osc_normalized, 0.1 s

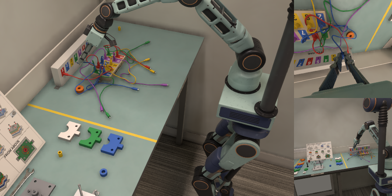R 737 127 1066, 49 20 -85, -27 96 7, 10. Base. Camera 27 1138 1928, 27 -69 -68, -93 -36 0

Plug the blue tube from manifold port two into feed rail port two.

[0.046, -0.004, -0.094, 0.083, -0.034, -0.123, 1.00, 0.000, 0.000, 0.000]
